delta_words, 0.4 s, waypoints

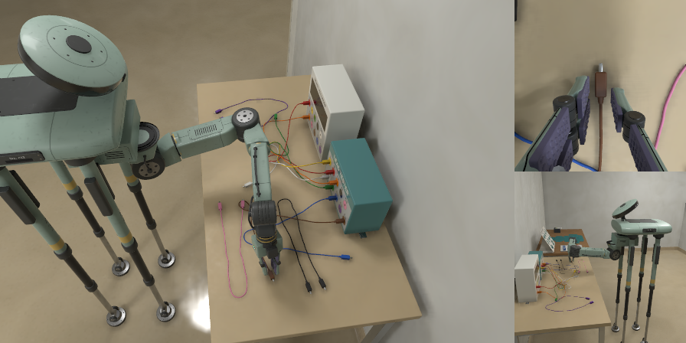R 43 1144 544, 9 97 -23, -93 0 -37, 23. Base. Camera 1175, 0 77 64, 100 0 0

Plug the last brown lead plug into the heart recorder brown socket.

R down 8 tipaway 0 open 1
